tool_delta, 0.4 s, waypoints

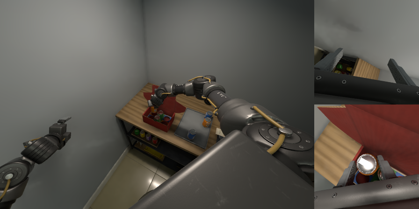R -28 661 635, -14 82 56, 97 0 25, 52. L -490 522 321, -30 55 78, 18 -77 61, 110. Base. Head -31 46. Camera 814, 0 72 69, 100 0 0

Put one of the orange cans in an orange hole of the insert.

R490501514500500500494 L500500500 B500500500 E501500
